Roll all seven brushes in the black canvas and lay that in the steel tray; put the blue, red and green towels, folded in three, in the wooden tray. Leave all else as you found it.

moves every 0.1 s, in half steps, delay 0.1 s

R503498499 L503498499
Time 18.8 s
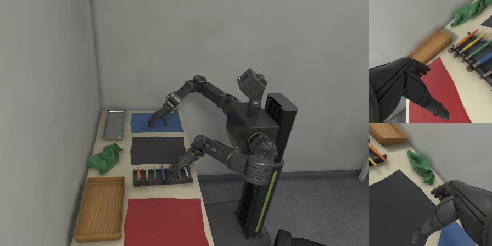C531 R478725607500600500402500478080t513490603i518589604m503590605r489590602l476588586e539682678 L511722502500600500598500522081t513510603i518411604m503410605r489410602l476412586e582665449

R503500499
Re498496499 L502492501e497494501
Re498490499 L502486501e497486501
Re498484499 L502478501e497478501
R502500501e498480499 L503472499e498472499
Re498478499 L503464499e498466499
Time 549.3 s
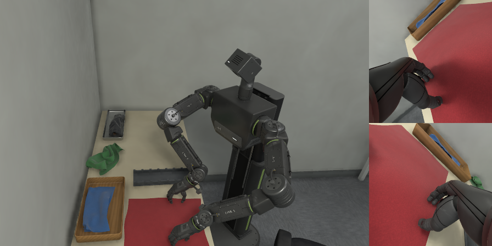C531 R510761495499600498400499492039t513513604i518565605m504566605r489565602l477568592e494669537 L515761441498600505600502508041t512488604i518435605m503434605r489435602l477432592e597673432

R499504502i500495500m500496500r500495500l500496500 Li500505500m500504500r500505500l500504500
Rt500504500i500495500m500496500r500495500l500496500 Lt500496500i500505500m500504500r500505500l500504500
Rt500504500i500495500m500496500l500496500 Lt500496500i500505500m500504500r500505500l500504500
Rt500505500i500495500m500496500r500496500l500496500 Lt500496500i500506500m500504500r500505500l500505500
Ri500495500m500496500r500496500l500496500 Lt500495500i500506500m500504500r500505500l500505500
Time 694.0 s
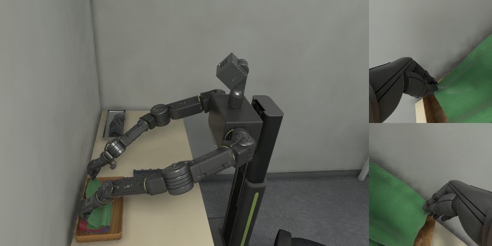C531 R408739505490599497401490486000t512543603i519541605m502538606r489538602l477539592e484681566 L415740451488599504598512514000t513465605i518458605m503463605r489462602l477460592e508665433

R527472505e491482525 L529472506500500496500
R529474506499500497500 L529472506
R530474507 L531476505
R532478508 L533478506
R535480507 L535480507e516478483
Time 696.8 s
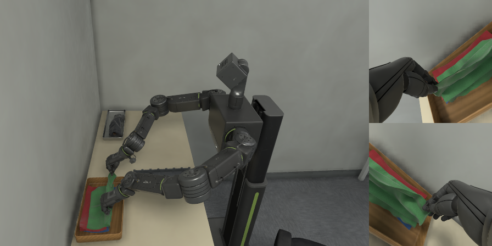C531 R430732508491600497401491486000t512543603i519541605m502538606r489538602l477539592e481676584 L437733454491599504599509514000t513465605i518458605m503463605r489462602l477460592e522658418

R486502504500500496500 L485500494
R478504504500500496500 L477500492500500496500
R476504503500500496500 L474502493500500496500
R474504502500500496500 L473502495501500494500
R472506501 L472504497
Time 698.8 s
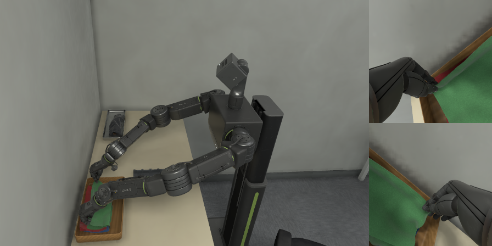C531 R411745506497600498401496486000t512543603i519541605m502538606r489538602l477539592e484683567 L417745450499600505599500514000t513464605i518458605m503464604r489462602l477460592e507668434

R496518500 L496522500
R499510502 L499514502
hold
hold
hold
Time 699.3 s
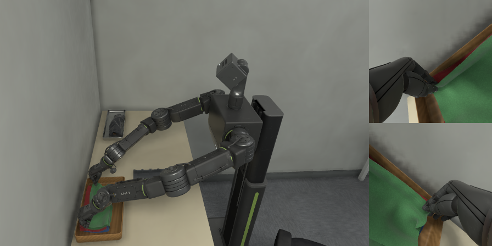C531 R409749506497600498401496486000t512543603i519541605m502538606r489538602l477539592e485685563 L415749450499600505599500514000t513464605i518458605m503464604r489462602l477460592e506672437

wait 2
R501500503501500503500 L501500503501500503500
R499502502500500504500 L501500503500500504500
R499504502499500506500 L501502503499500506500
R499504502498500508500 L502504501498500508500
R499504502498500508500 L502504501498500508500
R499502502498500508500 L501504503499500506500
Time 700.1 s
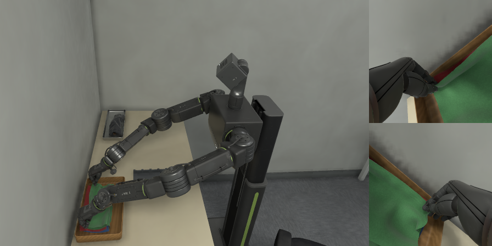C531 R408749506493600497401493486000t512543603i519541605m502538606r489538602l477539592e486686563 L415750450496600505599504514000t513464605i518458605m503464604r489462602l477460592e506673437

R499502502500500504500 L503502504500500504500
hold
hold
hold
hold
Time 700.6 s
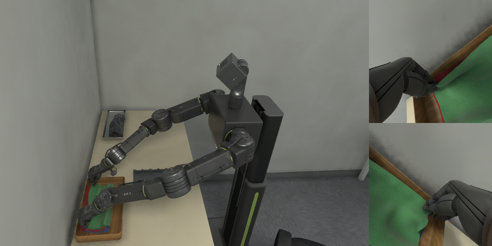C531 R408750506490599497401490486000t512543603i519541605m502538606r489538602l477539592e486686562 L414751450493600505599507514000t513464605i518458605m503464604r489462602l477460592e506673437

hold
R504496505
L505496503
R504496505
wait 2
Rt503514493m501503500r500505500l499504501
Rt501496500m500506501
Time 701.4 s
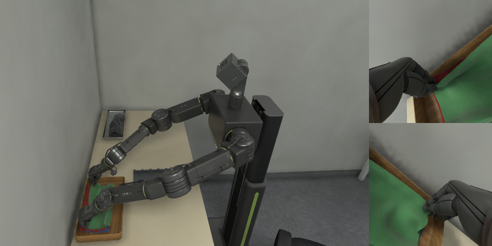C531 R408750506490599497401490486000t512543603i519541605m502538606r489538602l477539592e486686563 L415751450493600504599507514000t513464605i518458605m503464604r489462602l477460592e506673437

Rr501505500l499504501 L504498502
Rt500495499m501506500r501505500l500505500
Rt500492500m501506500r501505500
Rt500490500m501506500r501505500l500505500
Rt500487501m501506500r500505499l500506500
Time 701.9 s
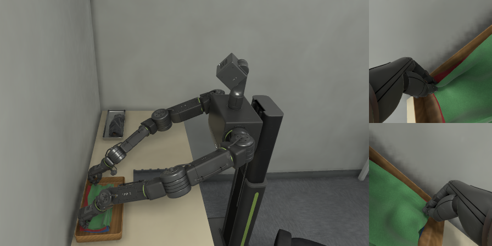C531 R408750506490599497401490486000t509536603i517534602m503547606r490546602l476546593e486686563 L414751450493600505599507514000t513464605i518458605m503464604r489462602l477460592e506673437

Rt500485501m500505499r500505499l500506500
Rm500505499r500506500l500507500
Rm500505499r500507501l500508500
Rm500506500r499508501l501508500
Rm500507500r499508500l501508500
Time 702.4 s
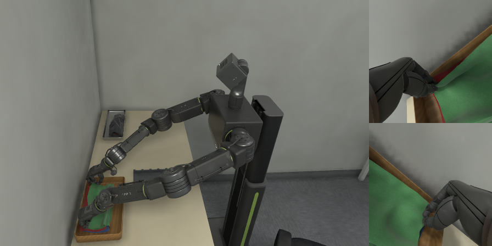C531 R408750506490599497401490486008t507519604i515526598m503554605r491555602l476556593e486686563 L414751450493600505599507514000t513464605i518458605m503464604r489462602l477460592e506673437

Rm500508500r499508500l501508499
Rm500508500r500507500l500507499
hold
hold
R505494503t505504501i501505503m500493501r500492500l500492500 L504498502498500504500
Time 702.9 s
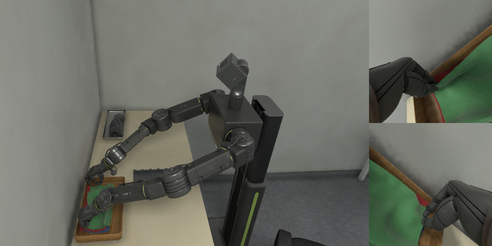C531 R408750506490599497401490486015t508518604i515526598m503566605r490566602l477568592e486686563 L414751450493600505599507514000t513464605i518458605m503464604r489462602l477460592e506673437

R505490503t505498501i502526508m500496500r500496500l500497500 L504498502498500508500t502479490i498512495m501502498r500497500l499497500
R505486503t504496500i502534507m500499500r500499500l500500499 L504498502499500511500t501495497i499500499m501492500r499490501l499491501
R506486501 L505500503498500512500t500508500i500490500m500487501r500488500l499487500e505502496
R508486502i500517500 L505500503498500512500t500512500i499490500m500487501l500488500
R507486504 L505500503499500511500t500513501i499487499m500486501r501492499
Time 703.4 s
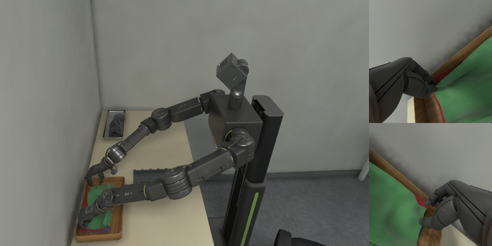C531 R408748506490599497401490486031t512516604i518556605m503563605r490563602l477565591e485685564 L414751449487599503598512514000t512465604i518455606m503457604r489453603l476452592e507673435

R505486503499500502500 L505500503499500511500t500507500i500493499m500493500r500495500l501496500
R505484503 L504498502499500511500t500502500i500498500m500497500
R509482500e495486506 L501500503498500512500t500499500m500501500
R511480501 L497500501498500512500
R512480502 L496500500499500511500i500501500
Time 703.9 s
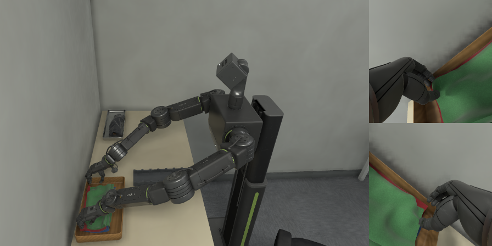C531 R409746506489599497402489486036t512515604i518563605m503564605r490564602l477566591e484684567 L414751450479598502597521513018t513476604i517446605m503446605r489446602l477445592e509676433

R514480503 L496500500499500511500
R515478501 L495500502499500511500
R513478500 L495500502499500511500
R515480501 L495498502500500509500
R517482502 L495498502498500508500
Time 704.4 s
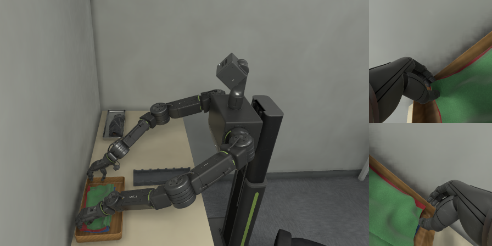C531 R411741506489599497402489487036t513515604i518563605m503564605r490564602l477566591e483681570 L412751449471596501595529513016t512475605i517446605m503447605r489446602l477445592e511681432

R517482502 L495496502
R516482504 L495494502500500504500
hold
R508494502
hold
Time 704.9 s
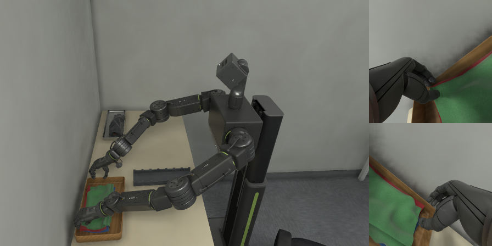C531 R414738506489599497402489486036t513515604i518563605m503564605r490564602l477566591e482679573 L410751449467594501594532513016t512475605i517446605m503447605r489446602l477445592e511683433

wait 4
R502498501
hold
hold
hold
L504486502498500499500t500504500i500496500m500496500r500496500l500496500
L505476503499500497500
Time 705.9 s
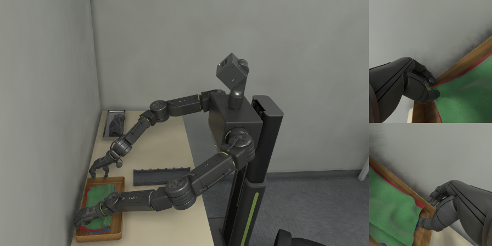C531 R414738505489599497402489486036t513515604i518563605m503564605r490564602l477566591e482679573 L410751449467594501594533513016t512475605i517446605m503447605r489446602l477445592e511683433

L507466504500500496500
L513464505502500492500
L521458507501500489500e498452486
L531458510502500488500e497446485
L537458515500500487500
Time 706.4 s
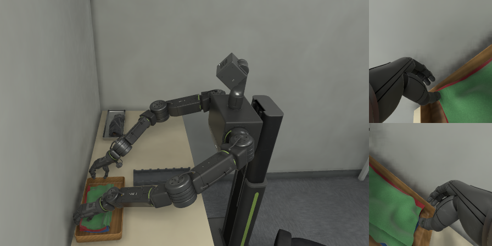C531 R414738505489599497402489486036t513515604i518563605m503564605r490564602l477566591e482679573 L412745449471596501595529513024t512479605i517443605m503443605r489442602l477441592e512676430

L542460515501500485500
L540466514501500485500
L533472510502500488500
L522482509
hold
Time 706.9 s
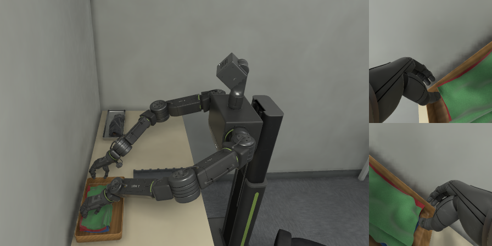C531 R414738505489599497402489486036t513515604i518563605m503564605r490564602l477566591e482679573 L420737452481598502597519514024t512479605i517442605m503443605r489442602l477441592e514666425

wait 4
L501498503
hold
hold
L502498501
hold
hold
R513492505t500495500i500506500m500506500r500506500l500505501 L514492503t500505500i500495500m500495500r500495500l500495500
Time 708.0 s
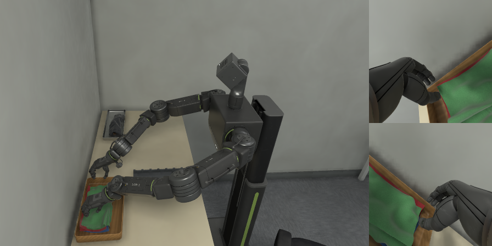C531 R414738505489599497402489486036t513515604i518563605m503564605r490564602l477566591e482679573 L421736453482598503597517514024t512479605i517442605m503443605r489442602l477441592e514665425

R528486508t500489500i500512500m500511500r500512500l500511500 L529486504t500510500i500489500m500489500r500490500l500489500
R548474512499500502500t500484500i500516500m500516500r500516500l500513498 L549476505t500515500i500485500m500485500r500485500l500485499
R567466515500500504500t500482500i500514501m500517500r500516500l500513495 L566468508t500517500i500483500m500483500r500485500l500485498
R578458519500500504500t500485499i500512500m500515500r500513500l499511495e496480554 L579462510t500518500i500483500m500483500r500483500l500486496
R583454519500500504500i500509499l500507497e497476553 L586460509t501517498i500487499m500483500r500483500l500488495
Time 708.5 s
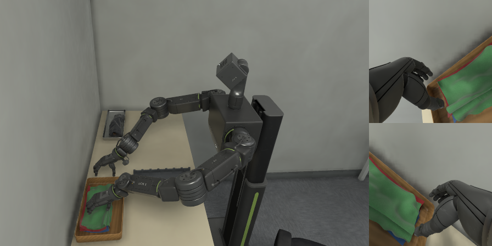C531 R423733507487599496402487487074t512495605i518583606m503583606r490583603l477582589e481678580 L430732453482598503597518514060t512496605i518424606m503424605r489424603l476422591e519663420

R585454520500500504500r500505499l499505497e498476546 L588458508i500491499l500492496e553476460
R585454520500500504500l500502499e498466542 L587460507i500495499
R583456519t500499500r500502500e497448532 L584460508
R577460518499500502500e496436520 L577464509
R561468514e497444510 L562470507
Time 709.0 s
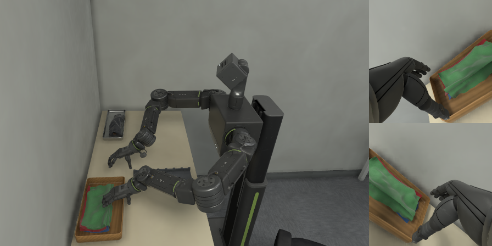C531 R441723511483599496402483487080t512490603i518587605m503589606r490590602l476588586e481671590 L448723455481598503597518514081t513510603i518411604m503410605r489410603l476412586e532659410

R544476512e499460506 L545480505
R525488509500500500500e499474502 L525490504
Re500488500
L505498503
hold
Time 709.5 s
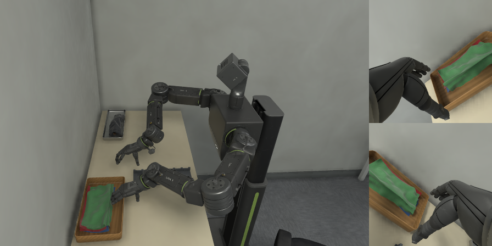C531 R448720513483598495403482487080t512489603i518587605m503589606r490590602l477588586e480662592 L455720455482598503597518514081t513510603i518411604m503410605r489410603l476412586e538657407

hold
hold
hold
R502498501
hold
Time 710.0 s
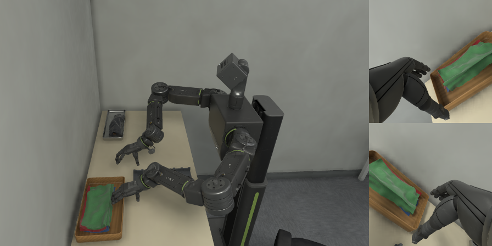C531 R448720513483598495402482487080t512489603i518587605m503589606r490590602l477588586e480662592 L456719455482598503597517514081t513510603i518411604m503410605r489410603l476412586e539657407

hold
hold
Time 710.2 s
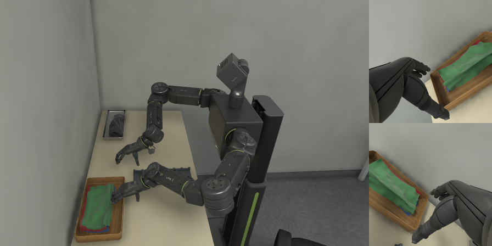C531 R448720513483598495402482487080t512489603i518587605m503589606r490590602l477588586e480662592 L456719455482598503597517514081t513510603i518411604m503410605r489410603l476412586e539657407

hold
hold
hold
hold
hold
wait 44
done
